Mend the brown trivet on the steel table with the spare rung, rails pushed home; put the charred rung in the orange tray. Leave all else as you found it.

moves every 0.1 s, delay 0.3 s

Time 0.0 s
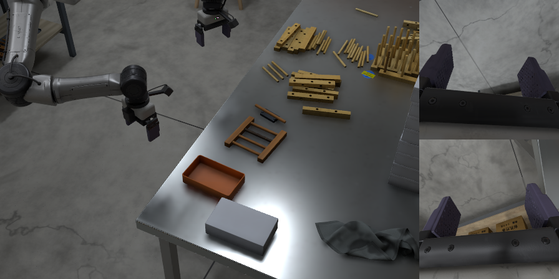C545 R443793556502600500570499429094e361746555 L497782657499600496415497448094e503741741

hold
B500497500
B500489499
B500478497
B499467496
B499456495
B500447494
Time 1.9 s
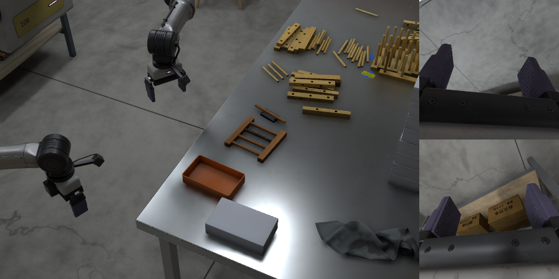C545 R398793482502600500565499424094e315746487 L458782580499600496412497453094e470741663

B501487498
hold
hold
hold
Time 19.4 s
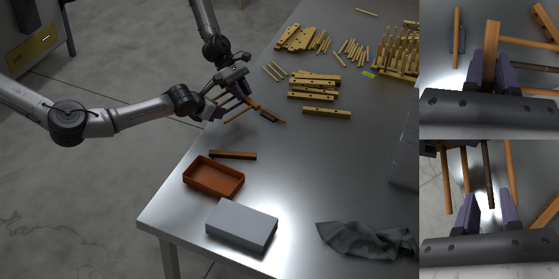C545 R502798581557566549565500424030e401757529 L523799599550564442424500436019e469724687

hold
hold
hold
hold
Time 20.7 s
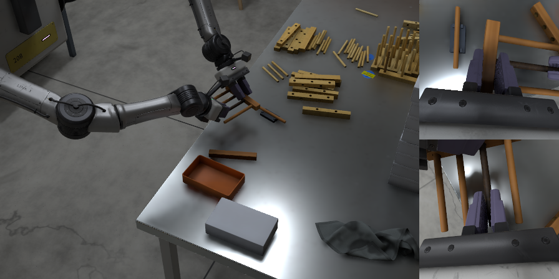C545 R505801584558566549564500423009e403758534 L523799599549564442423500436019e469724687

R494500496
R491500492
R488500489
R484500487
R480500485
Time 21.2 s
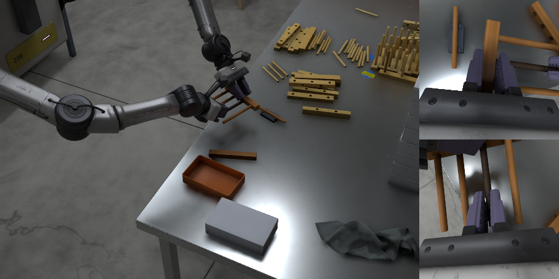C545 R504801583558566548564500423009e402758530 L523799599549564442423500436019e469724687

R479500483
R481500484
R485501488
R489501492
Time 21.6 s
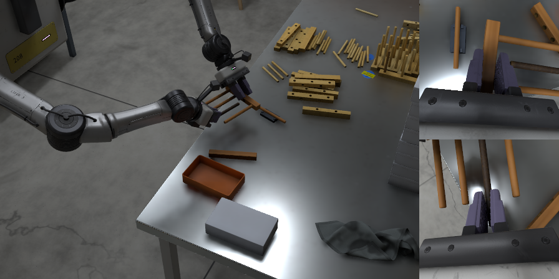C545 R496800577558565548564500423008e397758519 L523799599550564442424500436019e469724687

R494500496
hold
hold
hold
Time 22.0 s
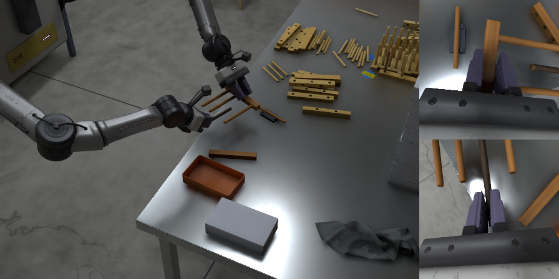C545 R492801572558566548564500423008e393759513 L523799599550564442424500436019e469724687

hold
B500501500
B499507501
B499518502
B498531503
B498543505
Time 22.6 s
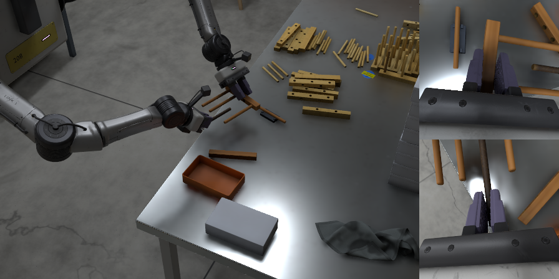C545 R492800573558566548564500423008e393758514 L523799599550564442424500436019e470724688

B497554506
L501500503500501500500 B497562507
B497567507
B497568508
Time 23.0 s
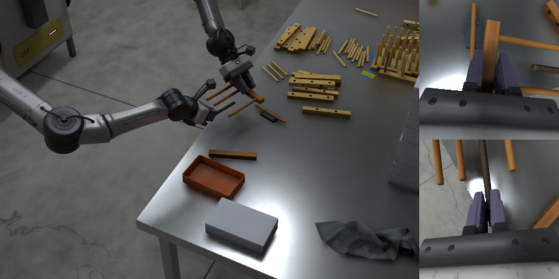C545 R498801586557566549565500424008e402759529 L529799613550564442424500435019e476724704

L501499500 B497567507
B498564507
B499557506
B499549506
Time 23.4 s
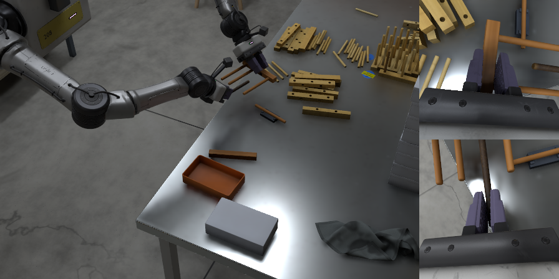C545 R512800614556565550567500425008e417758555 L542799642551564443425500434019e487724731

B499538504
B500525503
B500512501
hold
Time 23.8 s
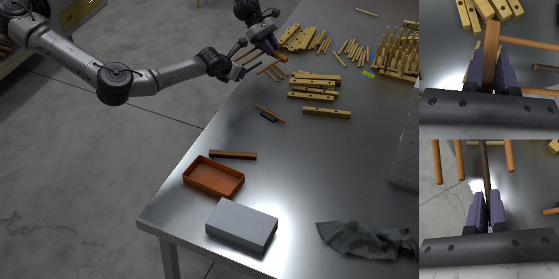C545 R523800637555565551568500426008e428758574 L553799666552564444426501432019e496724751

hold
hold
hold
hold
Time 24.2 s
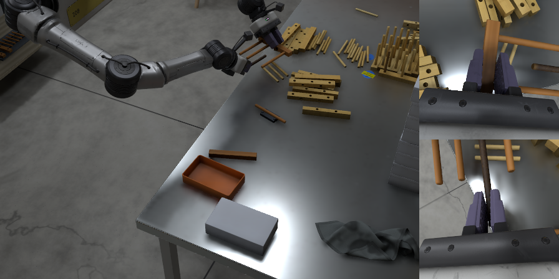C545 R526800642555566551568500427008e430758577 L555799670552564444426500432019e497724754

hold
hold
R493488493500501500500
R487476484500502500500
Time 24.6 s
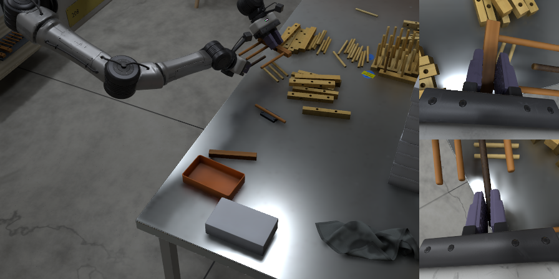C545 R525800641555565552568500427008e430758577 L555799670552564444426500432019e497724754

R482474467500507500500
R480482455500512501500
R479491447500516501500
R481497445500518501500
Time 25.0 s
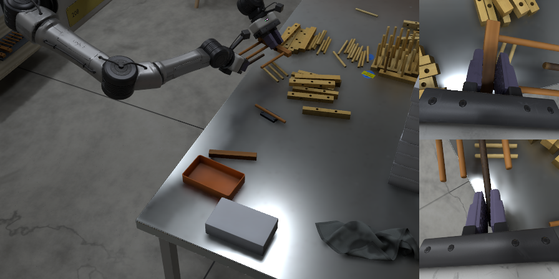C545 R522794637557565550566500425008e426754569 L555799670552564444426500432019e497724754

R483502444500518501500
R483502443500519501500
R483502443500519501500e469501477
R482502443500519501500e470500479
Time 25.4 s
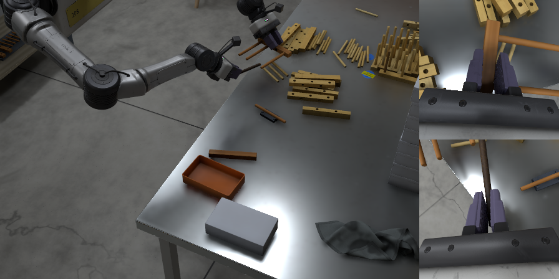C545 R515791615566566536547501412008e413753554 L555799670552564444426500432019e497724754

R482502443500519501500e471501482
R482502443500519501500e471502484
R482503443499519501500e473501486
R482503443499519501500e475500488
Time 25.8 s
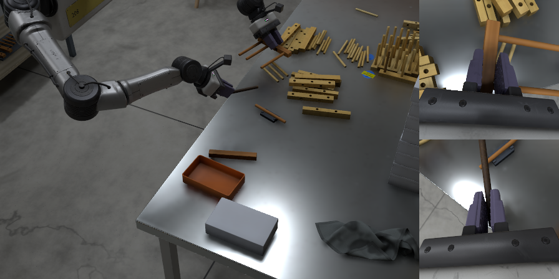C545 R508792591572567517522501403008e401754545 L555799670552564444426500432019e497724754

R482502443500519501500e476499489
R481502443500519501500
R481502443500520501500
R481502443499520501500
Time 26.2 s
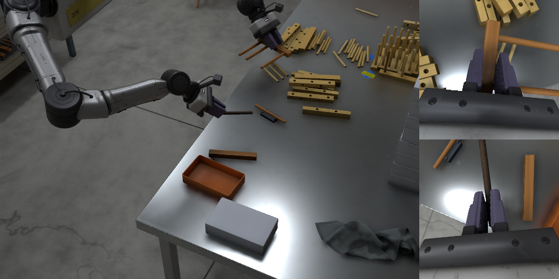C545 R502793568573568497496501400008e391754539 L555799670552564444426500432019e497724754

R481505445499519501500
R482510449500517501500e487500496
R488516465500512501500e493502499
R493520480500507500500e498505501
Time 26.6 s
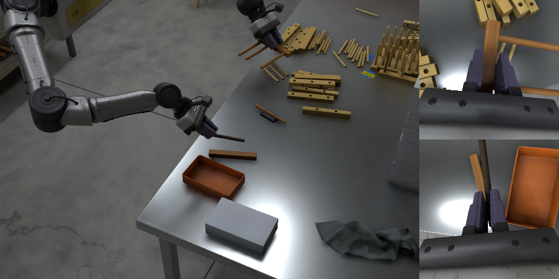C545 R495794544569569477468500405008e383754536 L555799670552564444426500432019e497724754

R498516494e500506502
hold
R500500500
hold
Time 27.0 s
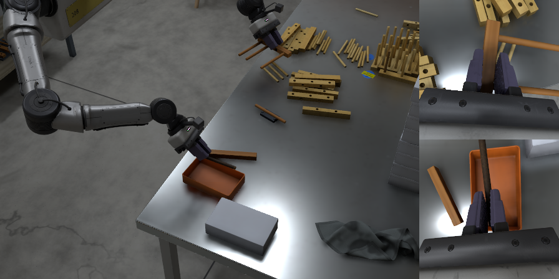C545 R490800531564570468454501411008e381756536 L555799670552564444427500432019e497724754

hold
hold
hold
L500500499
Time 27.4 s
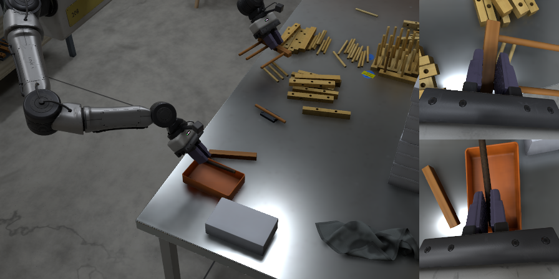C545 R490801531564570468454501411008e381756536 L555799670552564444426500432019e497724754

hold
hold
hold
R501511500499501501500
R501522499499502501500
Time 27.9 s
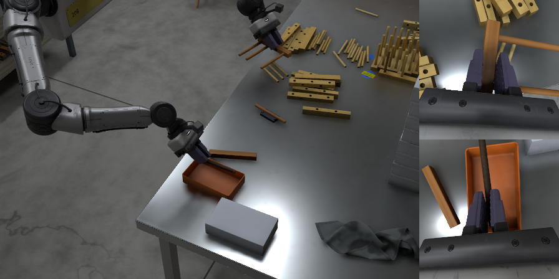C545 R490801531564570468454501411008e381756536 L555799669552564444426500432019e497724754

R501530500500502500500
R501530500
R501526500500501500500
R500519500
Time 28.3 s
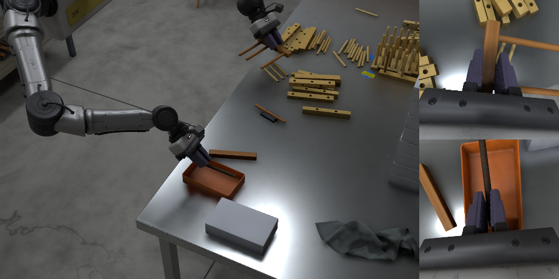C545 R491807531563570466453499412008e382758537 L555799669552564444427500432019e497724754

R500510500
hold
hold
hold
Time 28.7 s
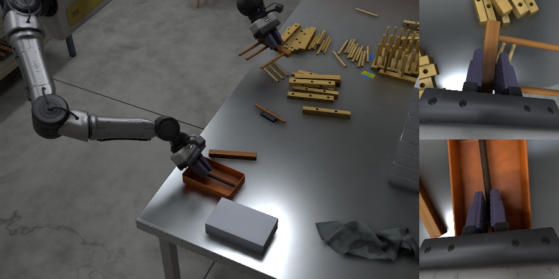C545 R491816531563570465452500412008e383764540 L555799669552564444426500432019e497724754

hold
R500500500500500500516
hold
hold
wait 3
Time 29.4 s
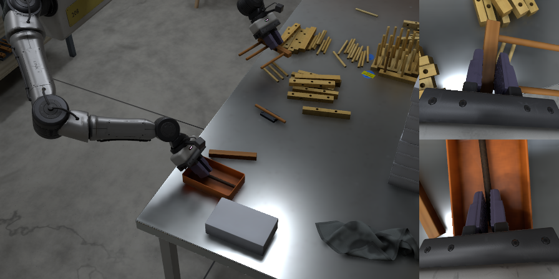C545 R491816531563570465452500412009e383764540 L555799669552564444426500432019e497724754

R500497500
R500485500
R501470501
R505457506e501480492
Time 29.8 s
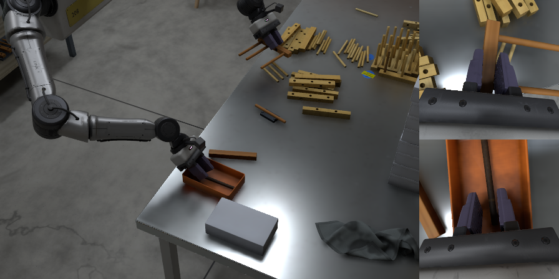C545 R491816531563570465452500412024e383764540 L555799669552564444426500432019e497724754

R510452512500501500500e507479494
R517454521499503499500e516483499
R522461530499504499500
R527468537500504500500
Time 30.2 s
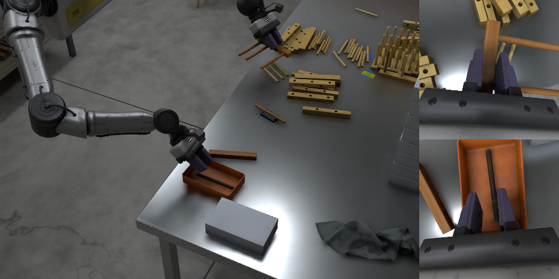C545 R492803532563570465452500412024e384757538 L554800669552564444426500432019e497724754

R529473539500504500500
R531476539499504499500
R530478540499505499500
R531482542500505499500
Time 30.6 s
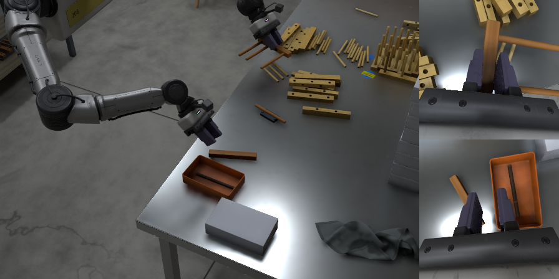C545 R501788545561569462447500415024e395754542 L555799669552564444427500432019e497724754

R532489543500505499500e542495529
R532498544499505499500e541498533
R532505544499505499500e541499537
R531515544499505499500e539494538
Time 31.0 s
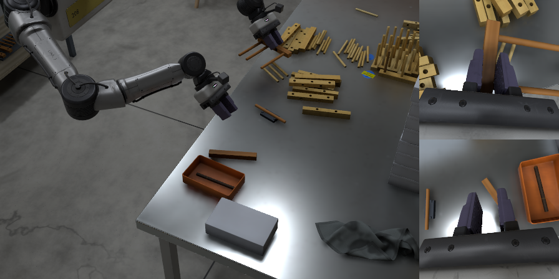C545 R512780562560568457442500419024e412752552 L555799669552564444427500432019e497724754

R531519542499504499500e537485538
R530521541499504499500e536484542
R529522540500504499500e534488547
R528524539500504499500e531496553
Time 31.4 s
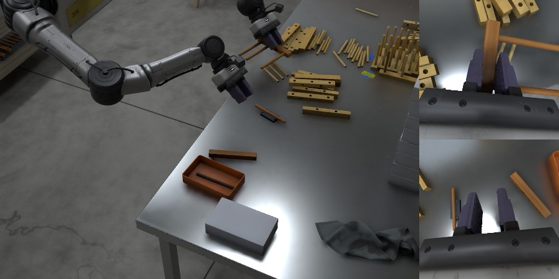C545 R525783580557567452436500423024e427749568 L555799669552564444427500432019e497724754

R524527534500504500500e525503554
R516528524500503500500e517506544
R508526513e509508529
R503517503
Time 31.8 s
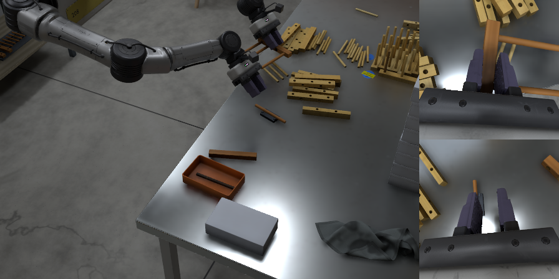C545 R536793596555566448432500427024e439747589 L555799669552564444427500432019e497724754

R500507500500500500500 L499500499
hold
hold
R499511505500500500508
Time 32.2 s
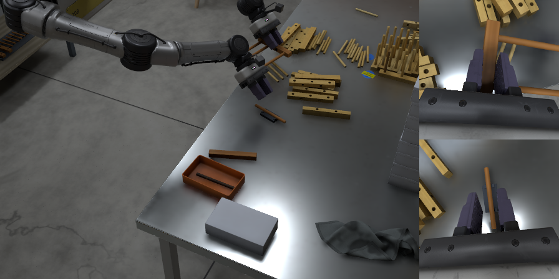C545 R540801601554566447430500428024e441749598 L554799669552564444426500432019e497724754

R497522509
R495531511500499500500
R496532508
R497527505e500510513
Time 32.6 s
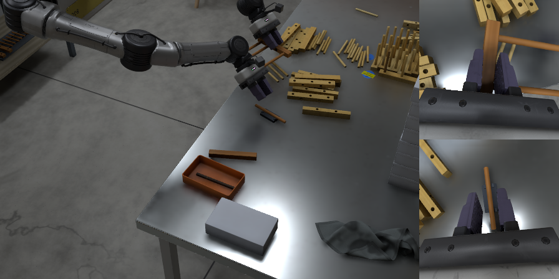C545 R539804603554565447430500429024e441752599 L555799669552564444427500432019e497724754

R499520502e501505512
R500510500
hold
R500500500
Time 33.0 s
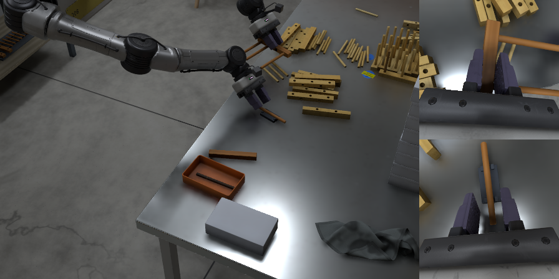C545 R538815605554565447431500428032e441756604 L554799669552564444426500432019e497724754

hold
R501500500500500500468
R500500500
hold
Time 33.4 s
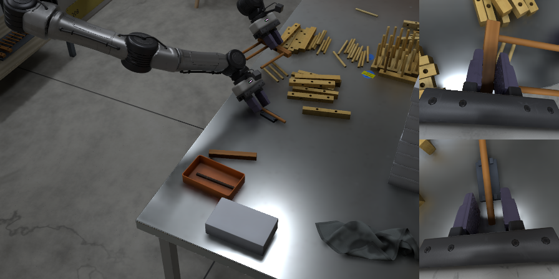C545 R538817605554565447431500428032e441757605 L554799669552564444426500432019e497724754

hold
hold
hold
hold
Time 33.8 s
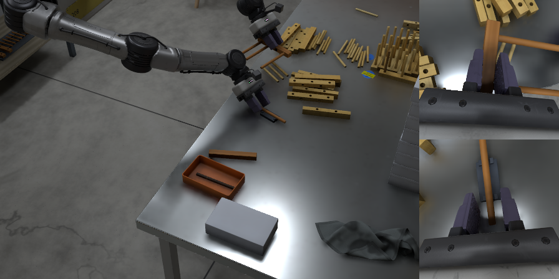C545 R538817605554565447431500428032e441757605 L554799669552564444426500432019e497724754

hold
hold
hold
hold
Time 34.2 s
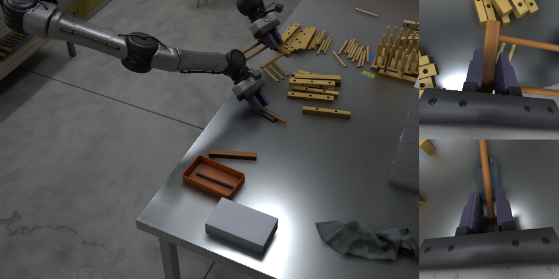C545 R538817605554565447431500428012e441757605 L554799669552564444426500432019e497724754

hold
R500497500
R500484500
R500469501500498500500
R499462504500493500500
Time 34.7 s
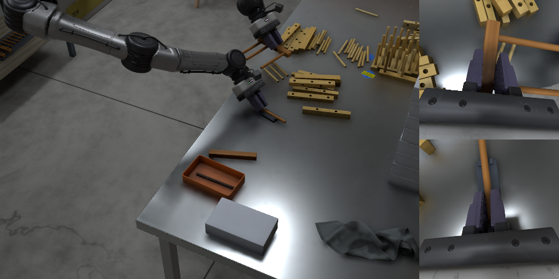C545 R538817605554565447431500428009e441757605 L554799669552564444426500432019e497724754

R496465507500487500500
R493477511501483500500
R492488513501481500500 L500500500
R493494514500479500500
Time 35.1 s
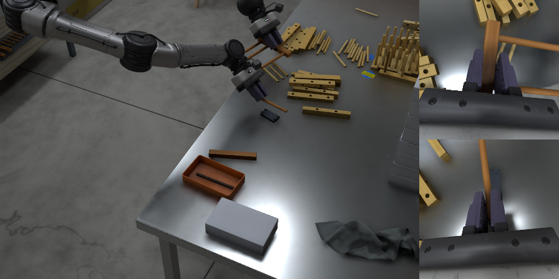C545 R537804607559565453438500422009e440748594 L555799669552564444426500432019e497724754

R493495513500479500500
R493494513500480500500
R492495513500480500500
R492495514500480500500
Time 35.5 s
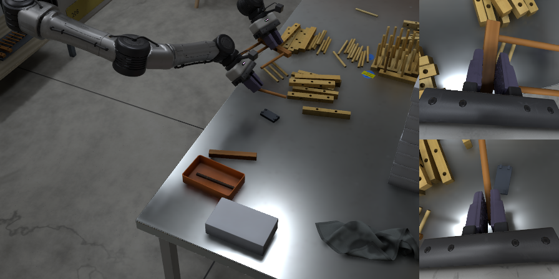C545 R534800612570565471462500408009e437744582 L555799669552564444426500432019e497724754

R492495514500479501500 L500499499
R492494513500479500500e494488486
R492494513500480500500
R491494513501480500500
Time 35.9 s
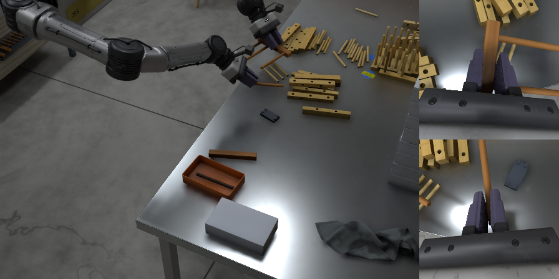C545 R530798618575565492489500401009e434741575 L555799669552564444426500432019e497724754

R491494514501480501500
R491495514500480500500
R491494513500480500500e500480497
R490495513500480500500e502472500
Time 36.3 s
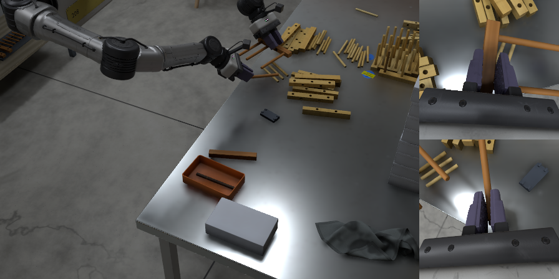C545 R526795623574566514518500402009e431736570 L555799669552564444426500432019e497724754

R490494513500480500500e505466506
R491496512500482501500e507464512
R493496511500485501500e511460521
R494499511500487500500e516448540
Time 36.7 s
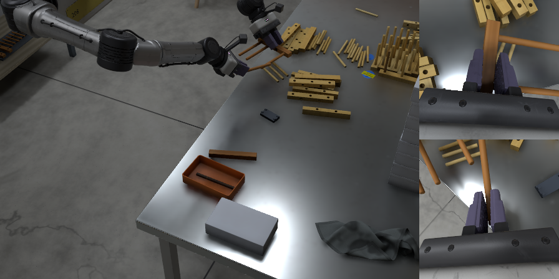C545 R522793629568565534545500411009e432726570 L555799669552564444426500432019e497724754

R501503514500488499500e522454557
R510513520500488500500e522486553 L501500500
R514520524500490501500e518515536
R515522519e512526521
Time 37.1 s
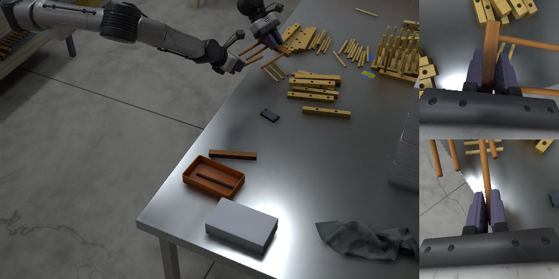C545 R520792632561565545560500420009e435713578 L555799669552564444427500432019e497724754

R511514510e506519510
R505507504e502510503
Re500502499
hold
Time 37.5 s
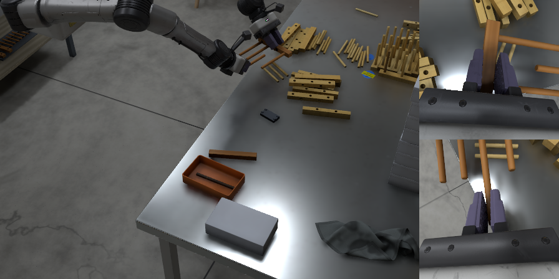C545 R525800641555566552568500427009e443715596 L555799669552564444427500432019e497724754

R501500500
R507501506e502505506
R514501512501500499500e506512513
R518501516e507515517
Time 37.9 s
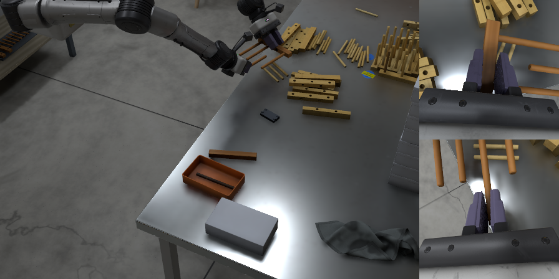C545 R526800641556565552568500427009e443716596 L555799669552564444426500432019e497724754

R518500516500501499500e506513518
R515500513e505512515
R512499510e504510512
R510499507e502508509
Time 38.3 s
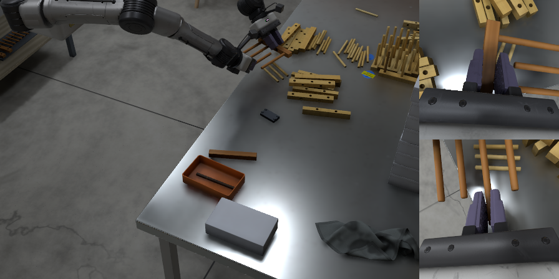C545 R532801647556564552568500427009e445720603 L555799669552564444427500432019e497724754

R508500506e503508509
R508500507e501508507
R508501507e502509509
R506501505e502508505
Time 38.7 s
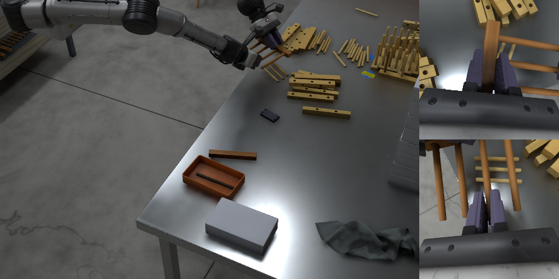C545 R536801650556564552567500426009e446724607 L555799669552564444427500432019e497723754

hold
hold
R502500501 L497499497499501501500
hold
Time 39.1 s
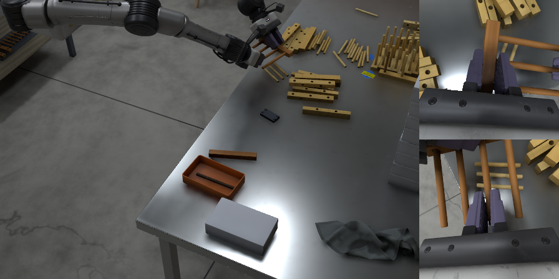C545 R538801652556564552568500426009e446727609 L556799670553564445427501432019e497724754

hold
R504501504
R506502506
R508503507
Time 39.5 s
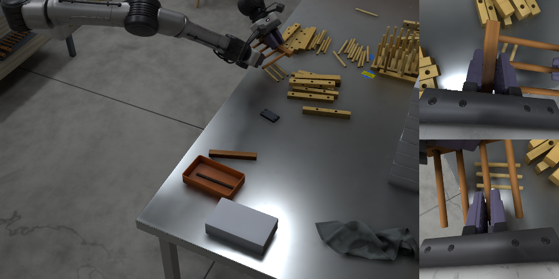C545 R538801652556564552568500427009e446727609 L556799670553564445427501431019e497724754

R508502508
R506500506
R504498504
R500497500
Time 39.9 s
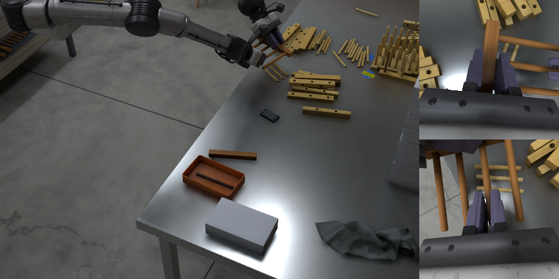C545 R540802654556565552568500427009e446729612 L556799670554564445428502431019e497724754

R496496497
R495496496
R495497495
R497497497 L499501500
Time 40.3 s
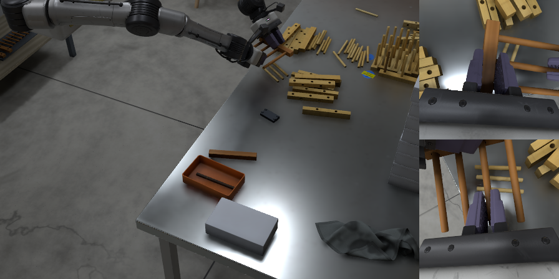C545 R539801653556565551567500426009e446727611 L555799669553564444427501432019e497724754

hold
R501499500
R502500500
hold
